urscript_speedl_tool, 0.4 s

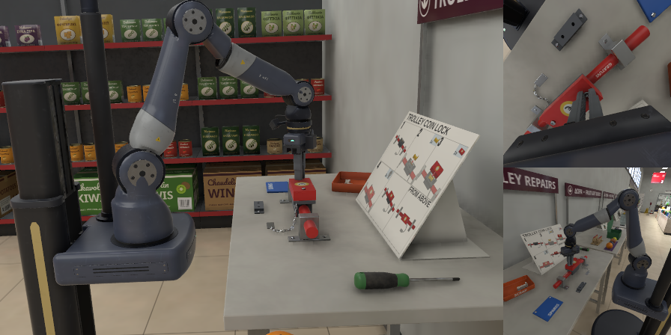R 121 323 1256, 1 100 1, 44 -1 90, 9. Base. Camera 432, -1 23 97, 100 4 0

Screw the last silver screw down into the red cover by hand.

speedl(in_tool([-0.001, 0.001, 0.001, -0.01, -0.01, 2.25]), a=5)
rq_move(255)
set_base([0.000, 0.000, 0.000])
